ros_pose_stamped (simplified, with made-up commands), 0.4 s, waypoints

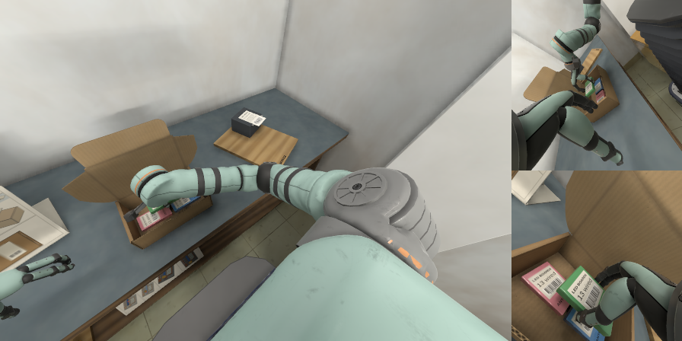R 479 -29 87, 0 0 -100, 100 -3 0, 50, tips 13 7 104, 18 69 105, 4 69 105. L 378 225 163, 14 -1 -99, -27 96 -4, 78, tips 13 6 105, 17 -84 106, 4 -85 105. Base. Camera 101 -50 591, 43 -45 -79, -66 -75 7
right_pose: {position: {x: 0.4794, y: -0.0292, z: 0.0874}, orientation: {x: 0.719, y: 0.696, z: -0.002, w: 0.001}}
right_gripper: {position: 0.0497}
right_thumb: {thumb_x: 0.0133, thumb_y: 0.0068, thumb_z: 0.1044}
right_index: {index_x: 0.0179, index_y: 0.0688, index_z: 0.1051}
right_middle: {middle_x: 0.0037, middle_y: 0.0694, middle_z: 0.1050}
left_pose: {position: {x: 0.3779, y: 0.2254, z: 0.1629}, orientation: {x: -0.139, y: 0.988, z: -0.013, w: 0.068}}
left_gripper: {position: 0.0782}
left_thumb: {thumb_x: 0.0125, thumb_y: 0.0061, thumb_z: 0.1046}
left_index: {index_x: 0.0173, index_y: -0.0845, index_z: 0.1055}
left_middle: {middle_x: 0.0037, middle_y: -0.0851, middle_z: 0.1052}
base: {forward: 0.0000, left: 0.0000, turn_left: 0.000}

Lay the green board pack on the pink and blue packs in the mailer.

right_pose: {position: {x: 0.4831, y: -0.0311, z: 0.0364}, orientation: {x: 0.718, y: 0.696, z: -0.001, w: 0.001}}
right_gripper: {position: 0.0351}
right_thumb: {thumb_x: 0.0142, thumb_y: 0.0270, thumb_z: 0.1018}
right_index: {index_x: 0.0174, index_y: 0.0567, index_z: 0.1034}
right_middle: {middle_x: 0.0040, middle_y: 0.0622, middle_z: 0.1036}
left_pose: {position: {x: 0.3779, y: 0.2249, z: 0.1631}, orientation: {x: -0.138, y: 0.988, z: -0.012, w: 0.069}}
left_gripper: {position: 0.0785}
left_thumb: {thumb_x: 0.0128, thumb_y: 0.0055, thumb_z: 0.1045}
left_index: {index_x: 0.0174, index_y: -0.0843, index_z: 0.1056}
left_middle: {middle_x: 0.0037, middle_y: -0.0849, middle_z: 0.1052}
base: {forward: 0.0000, left: 0.0001, turn_left: 0.000}
